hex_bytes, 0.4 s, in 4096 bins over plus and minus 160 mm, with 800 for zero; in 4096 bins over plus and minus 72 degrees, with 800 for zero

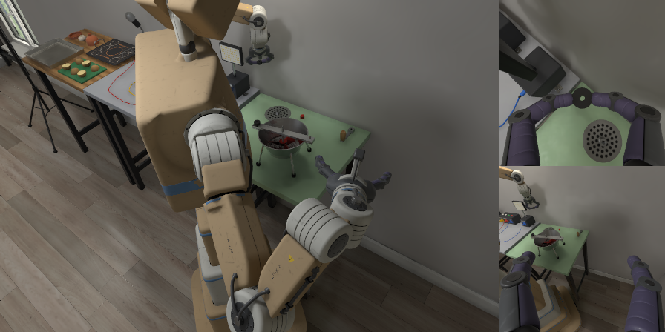R 166 581 555, 25 41 88, 94 12 -32, 126, tips 0 -74 146, 0 74 147. L -41 842 1518, -5 83 56, 100 0 9, 20, tips 0 19 129, 0 -17 130. Base. Camera 1046, -7 70 71, 99 10 0

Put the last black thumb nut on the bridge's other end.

81E7EA82E7FE7FD7FD0008008008008008008008138048328007FB800F5A8008008008008008007E275B7E8
